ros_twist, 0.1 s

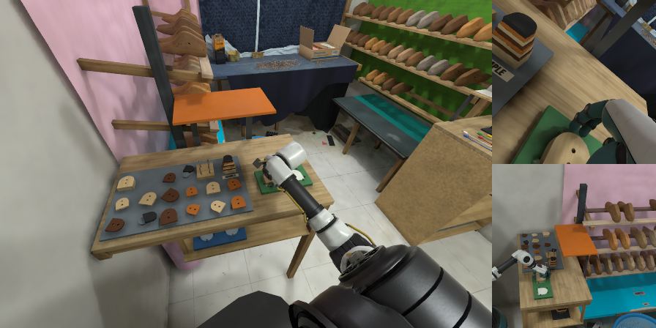R 474 -417 36, 0 0 -100, 95 -32 0, 73, tips 15 3 125, 24 91 125, 6 91 125, -10 40 64, -21 39 59. Base. Head -31 44. Camera 61 -48 624, 62 -38 -69, -52 -85 0

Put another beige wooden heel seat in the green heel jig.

twist: {linear: {x: 0.000, y: 0.001, z: 0.052}, angular: {x: 0.00, y: 0.00, z: 0.00}}
gripper: {position: 0.074}
thumb: {thumb_x: 0.002, thumb_y: -0.011, thumb_z: 0.000}
index: {index_x: 0.000, index_y: 0.000, index_z: 0.000}
middle: {middle_x: 0.000, middle_y: 0.000, middle_z: 0.000}
ring: {ring_x: 0.000, ring_y: 0.000, ring_z: 0.012}
little: {little_x: 0.000, little_y: 0.000, little_z: 0.000}
cmd_vel: {linear: {x: 0.000, y: 0.000}, angular: {z: 0.00}}
head: {pan: 0.00, tilt: 0.00}
